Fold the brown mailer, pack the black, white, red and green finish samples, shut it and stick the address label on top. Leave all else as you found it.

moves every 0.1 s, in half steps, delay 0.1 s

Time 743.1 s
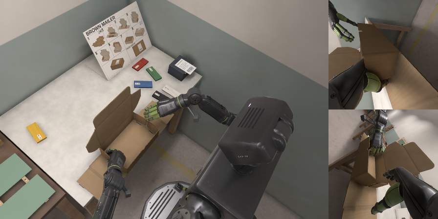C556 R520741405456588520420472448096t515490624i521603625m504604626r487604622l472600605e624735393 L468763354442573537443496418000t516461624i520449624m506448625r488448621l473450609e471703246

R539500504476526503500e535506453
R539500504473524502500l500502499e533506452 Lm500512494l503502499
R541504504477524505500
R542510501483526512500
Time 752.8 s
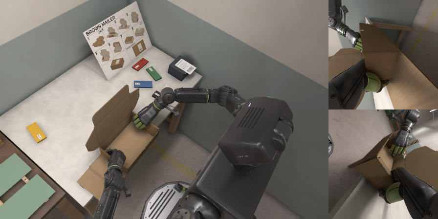C556 R502762404465592518445495417011t515540622i520566625m504566624r488565621l472566610e604714422 L468763355441571538443497418000t517461624i524450624m504449626r488449621l473450609e471704246

R499496498t503519491m500494498r500494498l500497500
Rm500493498
Rt504520491i500488496l500497499
hold
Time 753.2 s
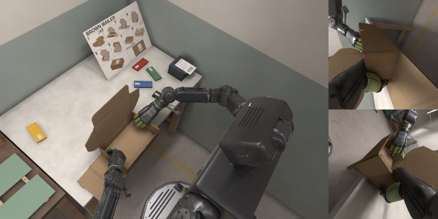C556 R502762404464592516445493417004t515543621i520562624m504563624r487563621l472564610e605714422 L468763355441571538443497418000t517461624i524449624m504449626r488449621l473450609e471704246

Rt504521490i500488496
R499498498i500487496m500493498
R501498496
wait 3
R499494496512502511500t503516493i500491497m501495498l501499500
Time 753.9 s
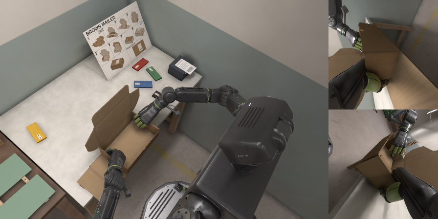C556 R502762404464592516445494417004t515543622i521561624m504562624r487563621l472564609e605714422 L468763355441571538443497418000t517461624i524450624m504449626r488449621l473450609e471704246

R498492494525504519500t502511496i500494498m501497499r501496499
R496490495527502525500t502508497i500496498m500498499
R497492497525502526500t501506498i500497499r500497499
R496494499524502528500t501506499i500499500m500499500
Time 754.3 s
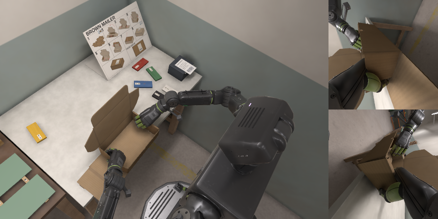C556 R502760404454584529444499417005t516541622i521561624m504562624r488562621l473563609e609714421 L468763355441571538443497418000t517461624i524449624m504449625r488449621l473450609e471704246

R496496501520500529500t499505499l499500500
R498504501512498519500t497502499i500501500m500500501r500499500
R499512498m500499500
R499514498
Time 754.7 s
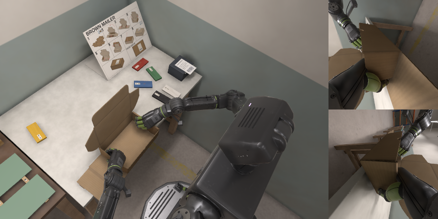C556 R501759404441570540444500417007t517540623i521562624m504562625r487561620l473563609e614717419 L468763355441571538443497418000t517461624i524450624m504449626r488449621l473450609e471704246

R501520497t499506498i499497500r500501501
R502520499t500507498
Rt500508498i500497500
R502518499503500501500r500499500
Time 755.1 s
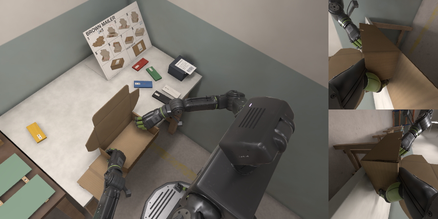C556 R501760404441570539444499417007t516539623i521561625m504561625r487562621l472563609e614717419 L468763355441571538443497418000t517461624i524450624m504449626r488449621l473450609e471704246

hold
hold
R502520499t500505498
R502522499t500502500i500499500
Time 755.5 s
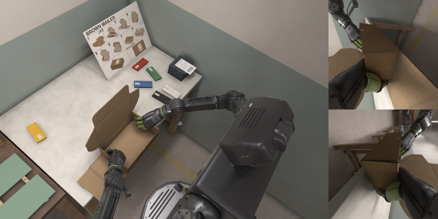C556 R501760404441570539444499417006t516540623i521561625m504562625r487562621l472563609e614717419 L468763355441571538443497418000t517461624i524450624m504449626r488449621l473450609e471704246

R502526499t500499500i500501500m500501500r500501500l500501500
R502528499t500497500i500504500m500504500r500504500l500504500
R502528499t500496500i500506500m500506500r500506500l500506500
R503530501t500488500i500507500m500506500r500507500l500507500
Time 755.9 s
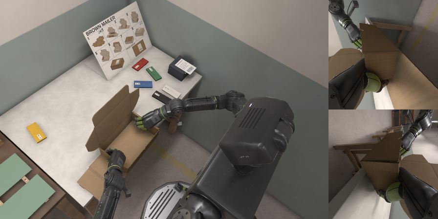C556 R500760404441571539444499417010t515537624i521562625m504563625r487563621l472564609e614717418 L468763355441571538443497418000t517461624i524449624m504449626r488449621l473450609e471704246

Rt500486500l500505500
Rt500491500
Rt500497500
Ri500501501
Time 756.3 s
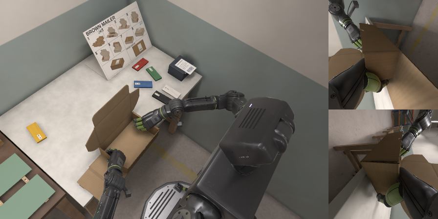C556 R500761404441571538444498417030t515524624i521568625m504569625r487570621l472571609e614717419 L468763355441571538443497418000t517461624i524449624m504449626r488449621l473450609e471704246

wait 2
R504484505t500488501i500512500m500513501r500512500l500513500
R502442506t500482501i500518500m500516501r500517500l501516501
R495408504t500485500m500516500r500515500
R497404497
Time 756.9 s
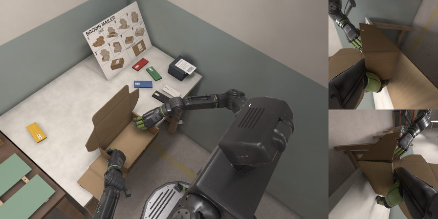C556 R501755404441571539444500417051t515514625i521580626m504579626r487580622l472584610e614715420 L468763355441572538443497418000t517461624i524450624m504449626r488449621l473450609e471704246

R494428487496502493500l499502499
R488456483488504483500l499503499
R486476481484506476500
R485488480483506472500
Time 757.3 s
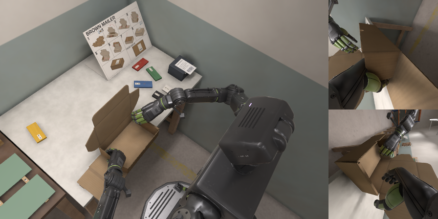C556 R500740402446575538443500418066t515507624i521587626m504588625r487587622l473587610e610712424 L468763355441571538443497418000t517461624i524450624m504449626r488449621l473450609e471704246

R486492477481508473500
R486494477481508473500
R486498477483508472500
R484502478483508472500
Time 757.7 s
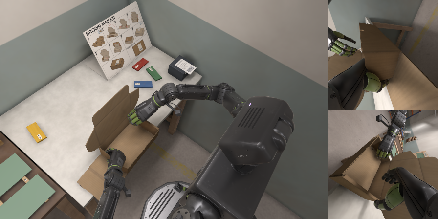C556 R497739398465589528439501421066t515507624i521587626m504588625r487587622l473587610e597711424 L468763355441571538443497418000t517461624i524450624m504449626r488449621l473450609e471704246

R484510476481508473500
R485522471481508473500
R485544471483512472500
R485564473486512475500
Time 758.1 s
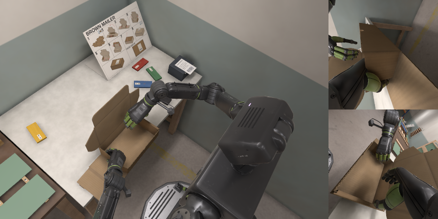C556 R495742392486598517435504425066t515507624i521587626m504588625r487587622l473587610e585711422 L468763355441572538443497418000t517461624i524450624m504449626r488449621l473450609e471704246

R490582482491508484500
R495586491
R501566496
R502536499
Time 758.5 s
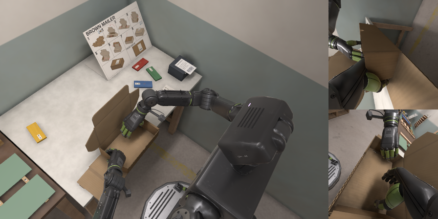C556 R493759388500600509431507428066t515507624i521587626m504588625r487587622l473587610e581717416 L468763355441572538443497418000t517461624i524450624m504449626r488449621l473450609e471704246

R502522499
R502522499
R502522499
hold
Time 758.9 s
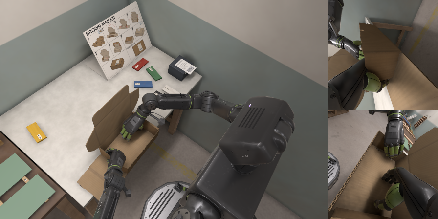C556 R493763387498600509431505428065t515507624i521585625m504588625r487587622l473587610e582719415 L468763355441571538443497418000t517461624i524450624m504449626r488449621l473450609e471704246

Ri500503500
Ri500504500
Ri500505500 L499518492t501475489i497510495m500507496r500502499
Ri500506500 L499512492t500491497i499503499m500502499r500501500
L499502492t500501500i500499500m500499500r500499500l500499500
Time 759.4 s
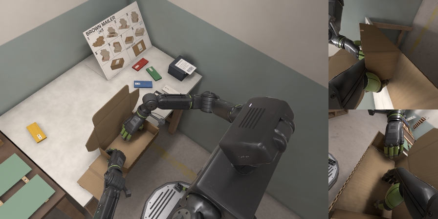C556 R492763387497600508431504428064t515507624i521584625m504588625r487587622l473587610e582719415 L468763355441571538443497418000t517461624i524449624m504449626r488449621l473450609e471704246

Ri500507501 L499496492t500503500i501497500m500497500r500497500l500498500
L499482496t500504500i501495500m500495500r500496500l500496500
Ri499508501 L498446501t500515499i501482501m501479500r500484500l500478500
R505520503i499509500 L494414502t499526500i500474502m501476500r500474501l499471501
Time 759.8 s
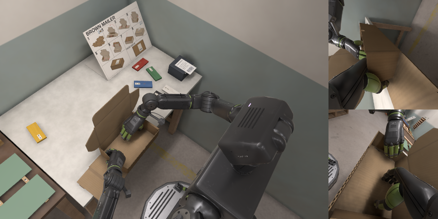C556 R492763387497600507431504428064t515507624i521584625m504588625r487587622l473588610e582719415 L468761353441572536444496417004t517465624i524446624m504445626r488446621l473447609e471702245

Ri499510500 L487412500500496494500t499533500i499469502m500468499r500468501l499468499
Ri500510500 L477428495502492487500t499531500i498466500m500467499r500465500l500473496
Ri500511500 L467454488504488480500i497476499l500480494
L459478484504484473500t499510498
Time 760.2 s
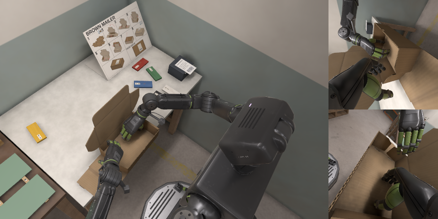C556 R492763387497600507431503428065t515507624i521585626m504588625r487587622l473588610e582719415 L465744353444575535446499416077t516500625i524409627m504408626r488409623l472409608e467692243

Ri499511499 L454490481503482470500t500503499m500497500r500496499l500495497
Ri499512499 L453492479505480469500
L453490477505480469500
Ri500512499 L460492475505480469500l500498499
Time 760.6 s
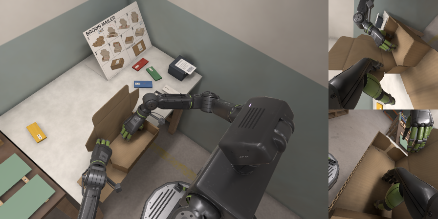C556 R493763387497600507431504428065t515507624i521585626m504588625r487587622l473588610e582719415 L457741349457585531459512410096t515510624i521397625m504396625r488396621l473400605e467686239

L495496459510478472500l499498499
L536504440514476477500r498502501l499497498
Ri501506500 L560508431516474478500r499501501
Ri501505500 L562506432516476478500
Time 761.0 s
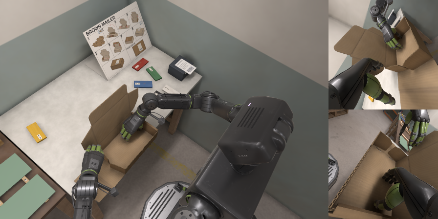C556 R492763388497600507431503428068t515507624i520591625m504588625r487587622l473588610e582719415 L456741340471590532477526406096t515510624i521397625m504396625r488396621l473400605e471683230

L550506446513480483500
Ri502504500 L538506461510484486500
L531506467508488487500
Ri502503500 L530506467507488489500
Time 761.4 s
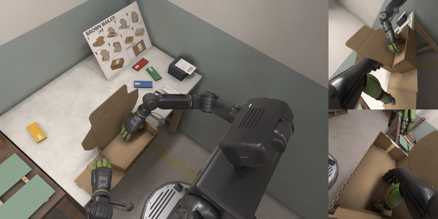C556 R492763388497600508430503428067t515507624i520590625m504588625r487587622l473588609e582719415 L467742328477590537496537407096t515510624i521397625m504396625r487396622l473401605e481682216

Ri502502500 L524508476508488493500
L518510484510488497500
Ri502502500 L515510487510488499500
Ri502501500 L515508487510488499500e528516483
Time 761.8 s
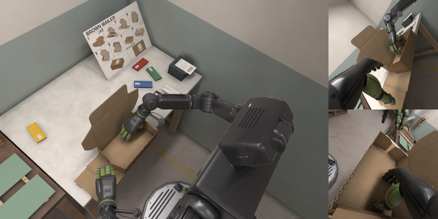C556 R492763388497600508430503428067t515507624i520590625m504588625r487587622l473588609e582719415 L472743322479589541507544410096t515510624i521397625m504396625r487396622l473401605e487682211

L516508484511488501500
Ri502500501 L518512484513484500500
L519516479515482500500
Ri502500501 L519516475516480499500
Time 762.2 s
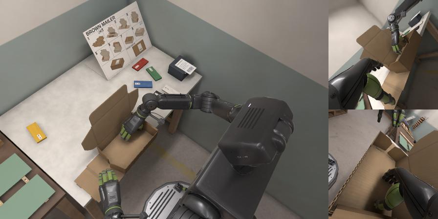C556 R492763387497600508430503428067t515507624i521589625m504588625r487587622l473588609e582719415 L475745319474585546516551416096t515510624i521397625m504396625r487396622l473400605e496688206

L522520472519476500500
Ri503500501 L524520471519476500500
Ri503499501 L522520472519476500500
L521520474518476498500
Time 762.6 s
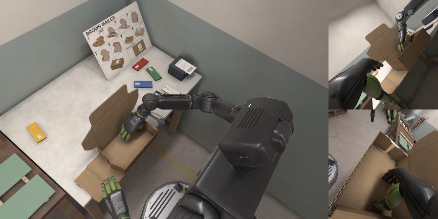C556 R492763387497600508430503429067t515507624i521589625m504588625r487587622l473588609e582719415 L479749312466578553530562427096t515510624i521397625m504396625r487396622l473400605e527705202

R509520501 L519526475519478500500e682560585
L514534477520478504500e661552608
Ri502498501 L508546479521478506500e628546625
L498570482523482514500e584552639
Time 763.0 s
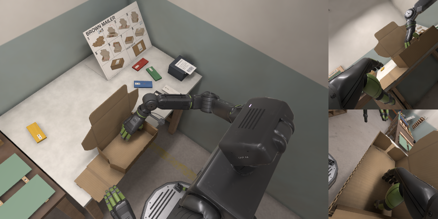C556 R492763387497600508430503429067t515507624i521589626m504588625r487587622l473588609e582719415 L482754307457571556539570441096t515510624i521397625m504396625r487396622l473400605e567718219

L489592485523482520500e534556628
Ri503496500 L485600486524482522500e486556593
L482600489524484522500e449554556
Ri502495500 L473596500519490519500e419554534
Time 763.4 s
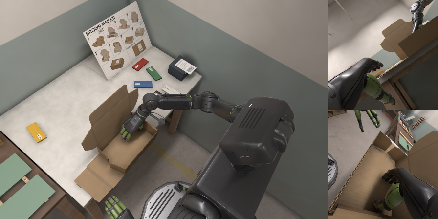C556 R492763388497600508430503429067t515507624i521590626m504588625r487587622l473588609e582719415 L481772302439552560536586463096t515510624i521397625m504396625r487396622l473400605e577730245

L464586513513494515500e404550529
L459552522507498508500e422534519
Ri502495501 L460514525e452516501
L471482520e484500482
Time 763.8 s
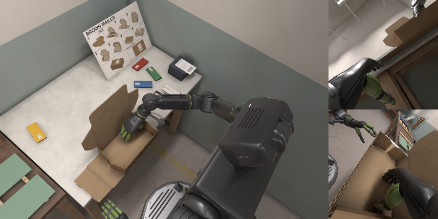C556 R492763387497600508430503429067t515507624i521589625m504588625r487587622l473588609e582719415 L474788304431537562528593476096t515510624i521397625m504396625r487396622l473400605e559740252

Ri502495501 L483460512497502499500e502488466
L493442504497508497500e503478436
L498430501494516494500e493468412
L501422502491524490500
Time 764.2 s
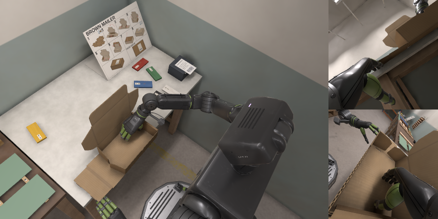C556 R492763387497600507430503429067t515507624i521589625m504588625r487587622l473588609e582719415 L469781308432538563527593474096t515510624i521397625m504397626r487396622l473400604e556739244

Ri502494500 L501422508488526487500
L500426515483526487500
L502432518479526486500m500499499
Ri502494501 L503436522477526486500
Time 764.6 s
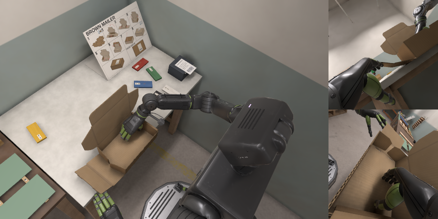C556 R492763387497600508430503429066t515507624i521588625m504588625r487587622l473588609e582719415 L469765309449550570530587460096t515510624i521397625m504398626r487396622l473400604e551729224

L505442523479526488500
L505464517487516492500
Ri502494501 Li500497499
Li500497499
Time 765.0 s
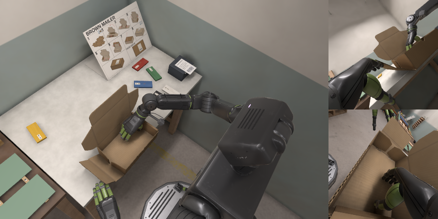C556 R491763387497600508430503429066t515507624i521587625m504588625r487587622l473588609e582719415 L471755313466564569529576442096t515510624i521399626m504397625r487396622l473399604e535717210

Li501497499
hold
Li501496499
L503496501
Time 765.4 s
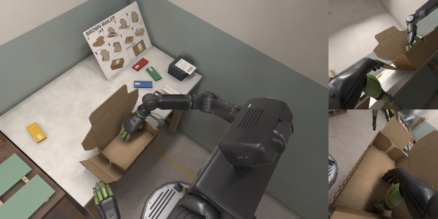C556 R491763387497600508430503429066t515507624i521587625m504588625r487587622l473588609e582719415 L471755313466564569529576442096t515510624i521398625m504397625r487396622l473399604e534717210

hold
hold
hold
L500478506488506495500t500485501i500513501m500513501r500511500l500510505
L500456513475512489500
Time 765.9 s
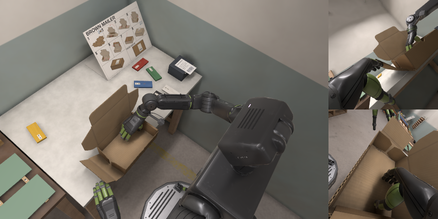C556 R491763387497600508430503429066t515507624i521587625m504588625r487587622l473588609e582719415 L471754313466564569529577442096t515510624i521396625m504397625r487396622l472399604e535717210

L503450524470510486500t500488500i500511500m500512500r500510499l500511504
L508456533470506486500t499492499i500508499m500510499r500510499l500506501
L512458538471506488500i500502500m500505500r500504500
L510460539472508490500t500496500i500503500m500504500r500505500l499499499
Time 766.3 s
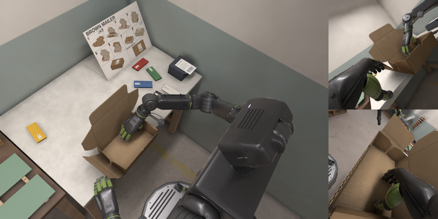C556 R491763387497600508430503429066t515507624i521587626m504588625r487587622l473588609e582719415 L472746317477580556531561427066t515493624i521413626m504412625r487410621l473415610e514703204

L505470534477510493500t500496500m500501500r500503500
L501478529481512493500t501491500i500504500m500502500l499497498e424454531
L500480527484514495500t501487499i500506499m500503499l499497498e442468529
L497480530487518498500t500503500i501500499m500501500e453484532
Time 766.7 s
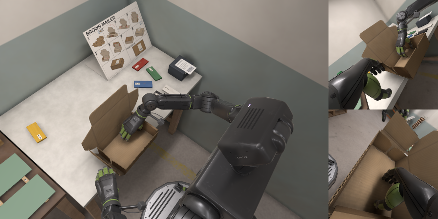C556 R491763387497600507430503429066t515507624i521587626m504588625r487587622l473588609e582719415 L474740324487590542528544415056t515487624i520417626m504416625r487415621l474417611e492690209

L496482535489522497500e460500534
L498484540491526497500i501495500
Ri501495500 L498486547491530499500i500496500
L497490549493532498500
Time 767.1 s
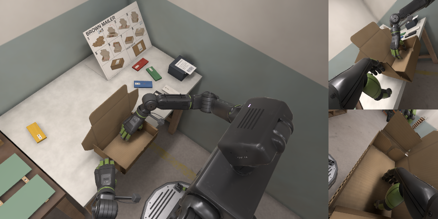C556 R491763387497600507430503429066t515507624i521587626m504588625r487587622l473588609e582719415 L474737330495594535514535407056t515489624i521418625m504417625r487416621l474418611e483689217

L499496549496532499500i500497500
L498504545501532502500
L498510539505532503500i500498501
L496514533509530503500
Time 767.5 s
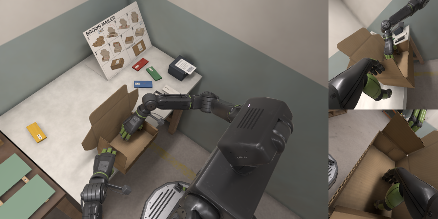C556 R491763387497600507430503429066t515507624i521587625m504588625r487587622l473588609e582719415 L473737340503595532491532406058t515490624i521417625m504417625r487416621l474418611e476695228

L495516531510530505500i500496501
L494518527511530507500
Ri502495501 L494522527511528509500i500495500
L495524525512528511500
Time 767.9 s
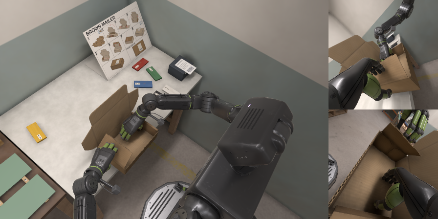C556 R491763387497600507430503429066t515507624i521587625m504588625r487587622l473588609e582719415 L472740347508592537469538413058t515490624i521418626m504417625r487416621l474418611e475701236

L497524522512528511500
L499518515509518510500
hold
Ri501495501 L501502502501502502500i500500499
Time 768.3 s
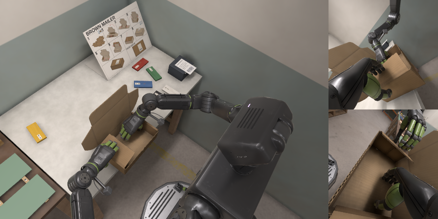C556 R491763387497600507430503429066t515507624i521587625m504588625r487587622l473588609e582719415 L471744352509590544452542423059t515490624i521415626m504417625r487416621l474418611e475708243

hold
L503500501i500502500
hold
Lt500497500i500503500m500502500r500502500l499494498
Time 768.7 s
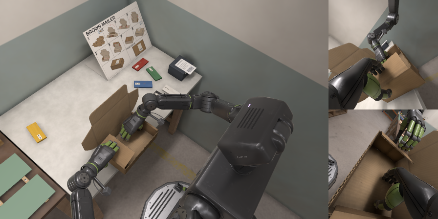C556 R491763387497600507430503429066t515507624i521587626m504588625r487587622l473588609e582719415 L471744352509589545450543425060t515490624i521414625m504417625r487416621l474418611e475709243

L500508506501506508500t500488500i500512500m500511500r500512500l499504498
L496520514502516518500t500489500
L495526516495514525500t500496500i500512500m500505500r500505500
L495524512488502529500t500497500i500505500m500502500r500502500l499502499
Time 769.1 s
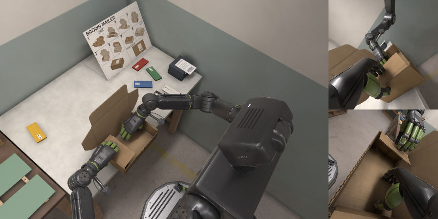C556 R492763387497600507430503429066t515507624i521587626m504588625r487587622l473588609e582719415 L470746353506589545443540428043t515481624i521420625m504426625r487425622l473421610e475710246

L496522508484494530500i500505500l500504500
L500522506484490528500t500497500i500502500r500505500l500506500
L501526504483490526500t500496499i500503499m500501499r500504500e488486510
L501528504483490524500
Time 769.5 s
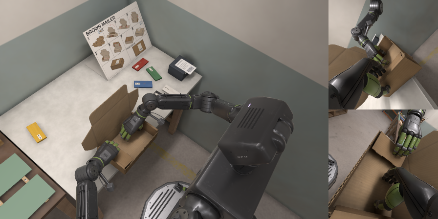C556 R492763387497600507430503429066t515507624i521588626m504588625r487587622l473588609e582719415 L469752355486592536438520424037t515478624i521425626m504428625r487428622l473426609e473708248

Ri501494500 L501526502483490520500m500501500
L501524502488492514500t500497500i500504500m500503500r500502500l500503500
L501514502492496509500
Lr500502500
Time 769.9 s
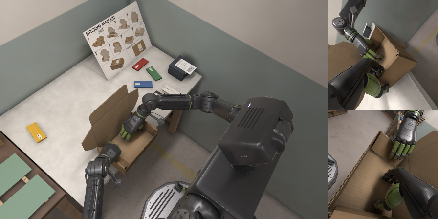C556 R492763387497600507430503428066t515507624i521588625m504588625r487587622l473588609e582719415 L468757355470592524442502419033t515475623i521426625m504429625r487431621l473429609e472707251

L500500500t501496499i500504500m500502500r500502500l500502500
Lr500502500l500502500
Lt500499500i500502500r500502500
Lt500501500
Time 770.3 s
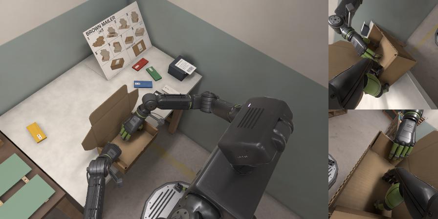C556 R491763387497600507430503428066t515507624i521587625m504588625r487587622l473588609e582719415 L468758355469592523442500419028t515473623i521429625m504431625r487434621l473432609e472708252

Lt500502500i500500501
L502502499t500497500i500502500
Ri502494501 L502510499t501488497i500507498m500504499
L499516498t501487497i500508498
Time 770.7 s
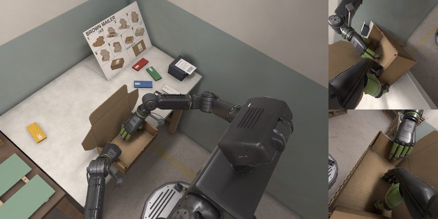C556 R491763387497600507430503428066t515507624i521587625m504588625r487587622l473588609e582719415 L468758355469592523442500419029t515474623i521429626m504432625r487435621l473432609e472708252

L499516496t501487497i500508499m500505500r500501500l500502500
L501514496t502488497m500504499
L498516494498500501500t502487497i500507499m500505499r500502500l500502500
L498516492t503486496i500508498m500506499
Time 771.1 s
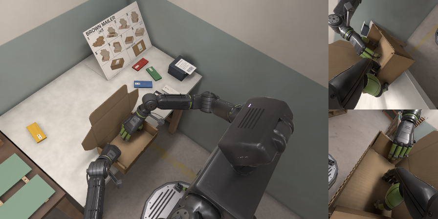C556 R492763387497600507430503429066t515507624i521587625m504588625r487587622l473588609e582719415 L468760355469592524442501418022t514470623i521433625m504434624r487436621l473434609e472708251

L495516491t503485496i500509498
L495516491t503484495i500510497m500507498r500503499
L494516489
L494516489t503483494i500511497r501504499
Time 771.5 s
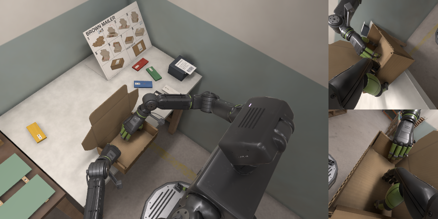C556 R492763387497600507430503429066t515507624i521588625m504588625r487587622l473588609e582719415 L467760355468592524442501419020t515468623i521432625m504434625r487436622l473435609e472708251

Ri501493501 L494514489499498498500t503482494i500512497m501508497
Ri501492501 L492514488503498495500
L492512488504498494500t504481494i499514497m501509497
L494512487503498497500
